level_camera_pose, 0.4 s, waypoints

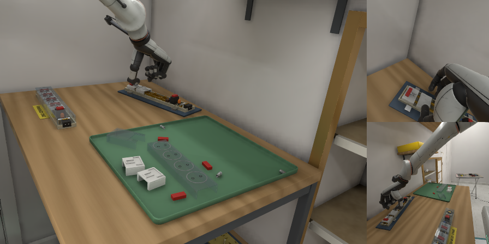R -123 314 1099, -17 98 13, 64 1 77, 25, tips 24 34 155, 24 99 156, 9 62 104, -14 56 91, -31 57 81. Camera 365, 3 38 92, 100 -8 0
R469578525483598513564501577025t500500500i500500500m500500500r500500500l500500500

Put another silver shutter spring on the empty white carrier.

R470579523482598513563501577010t501511499i501490500m500500501r500501503l501499504
